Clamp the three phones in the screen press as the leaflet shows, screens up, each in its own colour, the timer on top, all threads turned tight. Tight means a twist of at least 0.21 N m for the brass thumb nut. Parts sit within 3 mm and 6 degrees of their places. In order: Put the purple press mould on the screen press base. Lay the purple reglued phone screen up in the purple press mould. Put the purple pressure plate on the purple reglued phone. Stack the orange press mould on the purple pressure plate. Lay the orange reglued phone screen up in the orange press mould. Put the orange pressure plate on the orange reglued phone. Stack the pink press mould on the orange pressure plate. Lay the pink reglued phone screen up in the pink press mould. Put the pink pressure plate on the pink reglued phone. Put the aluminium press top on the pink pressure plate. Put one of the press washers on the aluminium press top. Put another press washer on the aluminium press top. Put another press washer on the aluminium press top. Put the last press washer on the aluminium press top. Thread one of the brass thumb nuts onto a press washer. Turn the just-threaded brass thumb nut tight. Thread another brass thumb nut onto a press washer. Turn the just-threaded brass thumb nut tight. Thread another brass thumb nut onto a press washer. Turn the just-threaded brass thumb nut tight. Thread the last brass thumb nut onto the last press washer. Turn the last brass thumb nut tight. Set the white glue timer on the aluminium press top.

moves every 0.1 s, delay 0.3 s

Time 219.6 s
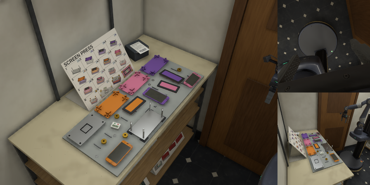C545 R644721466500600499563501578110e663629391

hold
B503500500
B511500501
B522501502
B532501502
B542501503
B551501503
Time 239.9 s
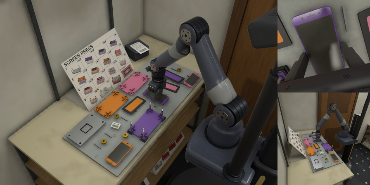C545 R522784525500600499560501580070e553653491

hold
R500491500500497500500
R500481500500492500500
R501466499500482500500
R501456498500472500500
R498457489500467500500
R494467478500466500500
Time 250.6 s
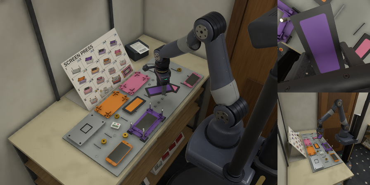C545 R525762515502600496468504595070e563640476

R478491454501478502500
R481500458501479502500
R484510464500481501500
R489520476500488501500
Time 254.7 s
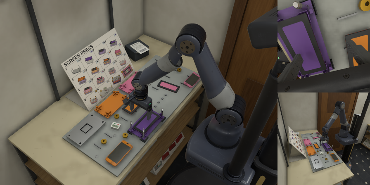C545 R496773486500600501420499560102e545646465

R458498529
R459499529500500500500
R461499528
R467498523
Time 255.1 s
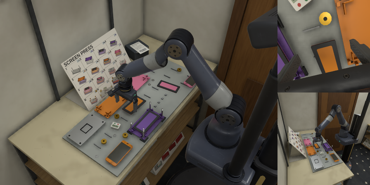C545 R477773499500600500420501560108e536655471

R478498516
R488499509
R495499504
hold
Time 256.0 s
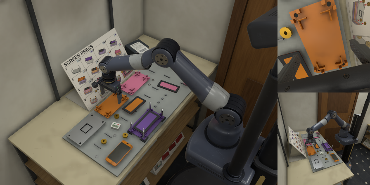C545 R459773512501600500420501560108e525671479

R501526500
R501521500
R501512500
hold
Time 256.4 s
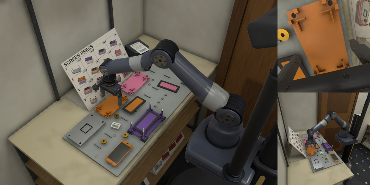C545 R460778511501600500420501560108e523673479

hold
R501499500
R501499500500500500483
hold
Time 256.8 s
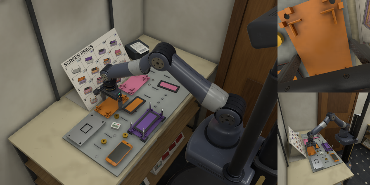C545 R460785511501600500420501560108e522677480

R501499500
hold
hold
hold
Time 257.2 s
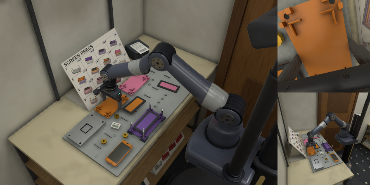C545 R460785511501600500420501560100e522677480

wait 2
R501492500
R502482499
R506469496
R512461492
R523462484
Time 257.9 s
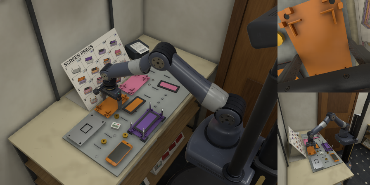C545 R460783511501600500420501560099e522676480

R533471477
R538481472
R541488470
R542492470
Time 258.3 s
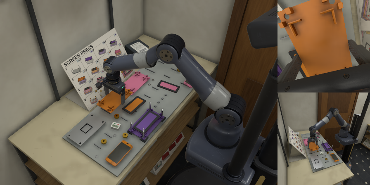C545 R467768506500600500420500560099e529664476

R543493470
R543492469
R542493470
R540497472
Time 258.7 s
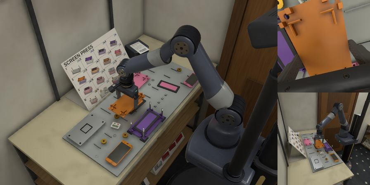C545 R484763493500600500420500560099e541650468

R536501474
R525506482
R514510490
R506507497
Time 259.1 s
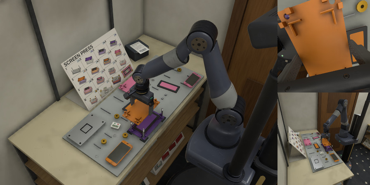C545 R502761480500600500420500560099e553640460

R502502500
hold
hold
R500502500
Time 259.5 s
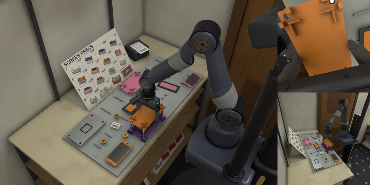C545 R507764476501600500420501560099e556638458

R500505500
R500508500
R501511500
R501512500
R501510500
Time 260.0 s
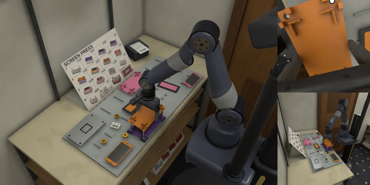C545 R507766476501600500420501560099e555639459

R501505500
hold
hold
R501504500
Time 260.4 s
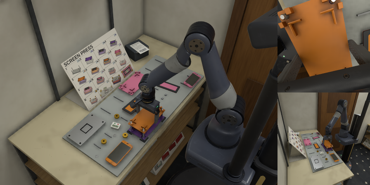C545 R507771476501600500420501560099e551641460

R501510500
R501515500
R501516500
R501513500
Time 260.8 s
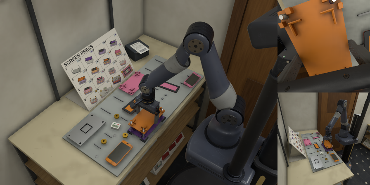C545 R507772476501600500420501560099e550642460

R501508500
R501503500
hold
hold
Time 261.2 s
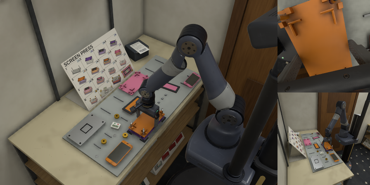C545 R507779476501600500420501560099e545645462

R501501500500500500510
R501501500500500500508
hold
hold
R500495501
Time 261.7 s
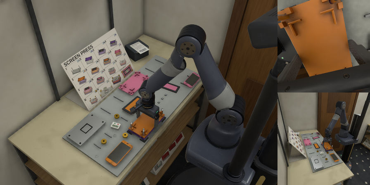C545 R507779476501600500420501560103e544645462

R500487501
R500474500
R500461499
R495457492
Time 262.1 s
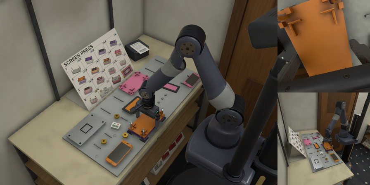C545 R507779476501600500420501560107e545645462

R486462480
R477477469500500500469
R472496462
R470509459
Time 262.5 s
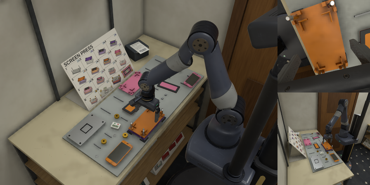C545 R506764475501600500420500560107e555639458

R469513458
R470514459
R469514459
R470516460
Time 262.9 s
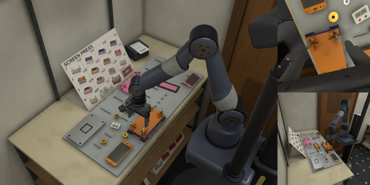C545 R494760459501600500420500560083e551640450

R473519463
R479520471
R488518483
R496513493
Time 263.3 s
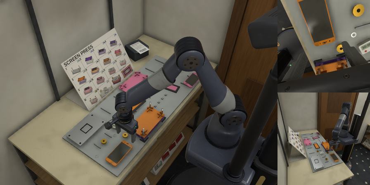C545 R480767441501600501420501560076e539647443

R499505499
R500501500500500501500
hold
hold
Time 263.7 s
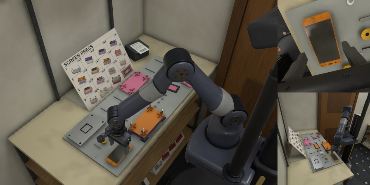C545 R474775432501600501420501560076e531654438

R502503501
R502509502
R501516502
R501518502499500500500
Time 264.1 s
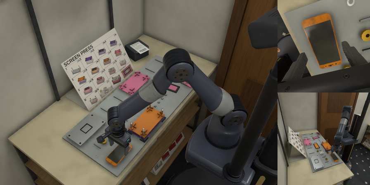C545 R474775432500600501420500560076e531654438

R501515501
R501509501500500500500
hold
hold
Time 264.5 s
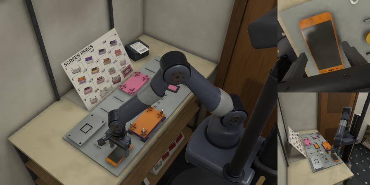C545 R474781433501600500420501560076e528657438

R501499500500500500479
hold
hold
hold
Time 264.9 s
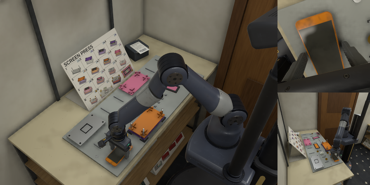C545 R474784433501600500420501560076e527658438

hold
hold
hold
hold
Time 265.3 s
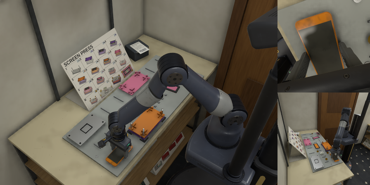C545 R474784433501600500420501560065e526659438

R501494500500503500500
R501488500500507500500
R501482501500515501500
R501477501500524501500
R501475502499530500500
R503476503499532500500
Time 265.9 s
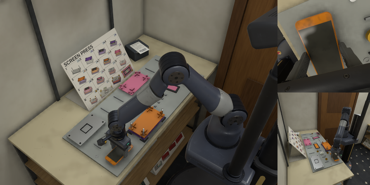C545 R474781433501600500425501566065e528657438

R505478505500533500500
R506479507500533500500
R508483510500532500500
R510485512500533500500
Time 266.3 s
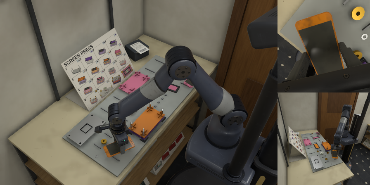C545 R474771434500600500462500592065e533652439

R511488513500532500500
R512489515500533500500
R514492517500532500500
R516494520500532500500
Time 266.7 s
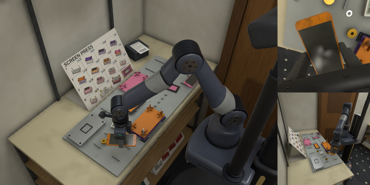C545 R478764438500600500511500599065e539647441

R516495521500533500500
R516496521500533500500
R517497521500532500500
R517496521500532500500
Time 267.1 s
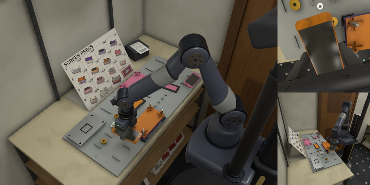C545 R484761446501600500557500582065e544643445

R517496521500532500500
R517496522500532500500
R517496522500532500500
R517497521500532500500
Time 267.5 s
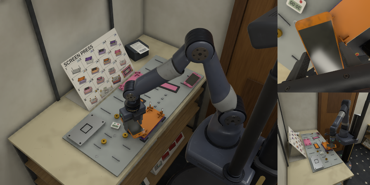C545 R491760455501600500589500545065e549641449

R517498520500532500500
R515499519500532500500
R514502517500532500500
R512505515500531500500
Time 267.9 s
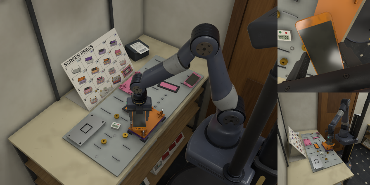C545 R498759464501600499600499497065e554638452

R511508513500526500500
R509511511501518500500
R508518510501509500500
R507525508500503500500
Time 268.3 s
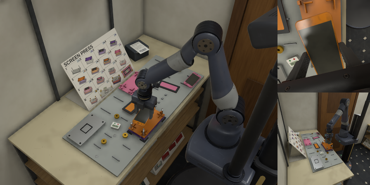C545 R503760471500600499587499451065e557637455

R505524505
R503518502
R501509501
R501502500
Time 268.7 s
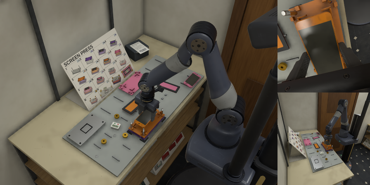C545 R506770475500600499580499440065e553640459

R501499500
hold
hold
R501501500
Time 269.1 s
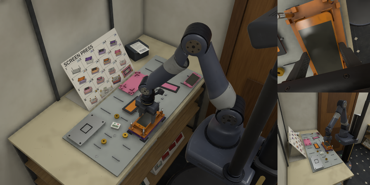C545 R507773475500600499580499440065e549642461

R501504500
R501506500
R501506500
R501506500
R500505501
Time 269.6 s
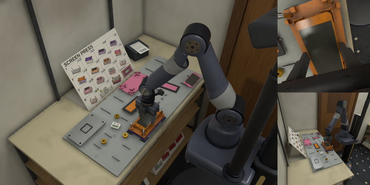C545 R507775475500600500580500440065e548643461

hold
R501500500
hold
hold
